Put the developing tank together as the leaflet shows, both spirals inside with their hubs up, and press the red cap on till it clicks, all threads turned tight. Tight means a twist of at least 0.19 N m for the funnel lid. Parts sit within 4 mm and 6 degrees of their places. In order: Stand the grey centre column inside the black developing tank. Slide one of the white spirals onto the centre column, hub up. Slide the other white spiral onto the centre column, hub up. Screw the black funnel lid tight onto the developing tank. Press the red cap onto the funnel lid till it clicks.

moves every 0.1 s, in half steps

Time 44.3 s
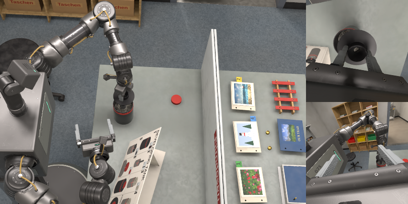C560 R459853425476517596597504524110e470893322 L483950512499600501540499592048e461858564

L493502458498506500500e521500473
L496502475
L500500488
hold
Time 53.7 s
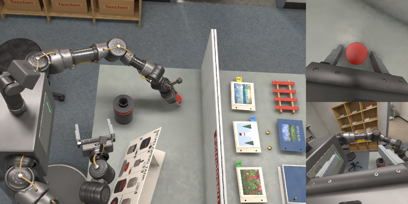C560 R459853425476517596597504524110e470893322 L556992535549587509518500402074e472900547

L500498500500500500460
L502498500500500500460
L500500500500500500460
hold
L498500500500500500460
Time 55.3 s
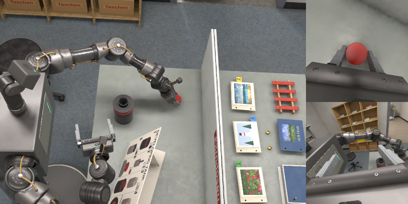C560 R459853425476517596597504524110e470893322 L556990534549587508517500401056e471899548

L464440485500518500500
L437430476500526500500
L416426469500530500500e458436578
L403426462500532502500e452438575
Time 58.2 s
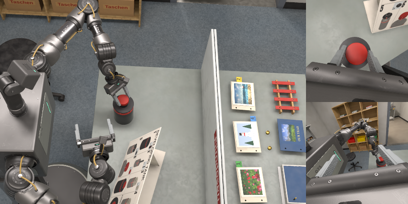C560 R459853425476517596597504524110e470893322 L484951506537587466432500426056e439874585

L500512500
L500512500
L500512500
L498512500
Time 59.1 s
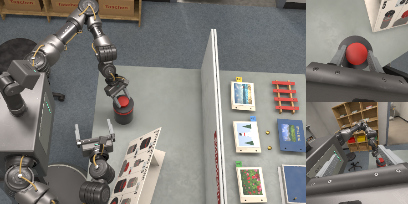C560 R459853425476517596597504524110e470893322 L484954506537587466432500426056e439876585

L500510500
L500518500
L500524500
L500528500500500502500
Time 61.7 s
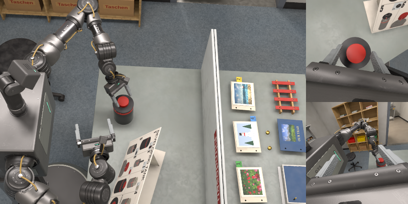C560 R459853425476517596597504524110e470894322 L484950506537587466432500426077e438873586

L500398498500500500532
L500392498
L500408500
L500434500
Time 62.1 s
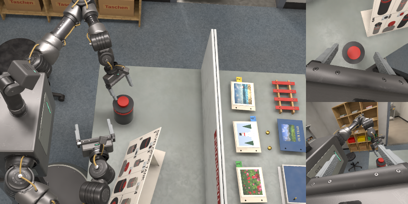C560 R458853425476517596597504524110e470894322 L484928506537586466432500426105e436862586

L500464500
L500484500
hold
hold
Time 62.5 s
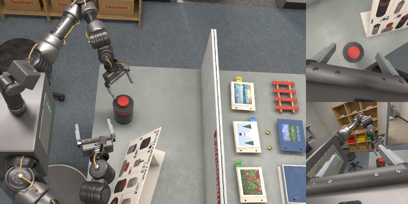C560 R459853425476517596597504524110e470894322 L484925506537587466432500426109e435859585

hold
hold
hold
hold
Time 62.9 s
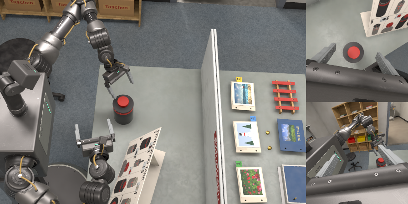C560 R459853425476517596597504524110e470894322 L484925506537587466432500426109e435859585

hold
hold
hold
hold
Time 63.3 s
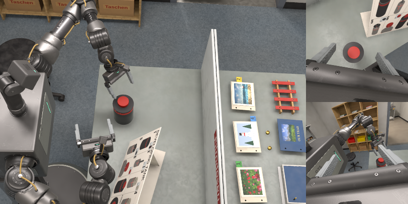C560 R459853425476517596597504524110e470894322 L484925506537587466432500426109e435859585

done
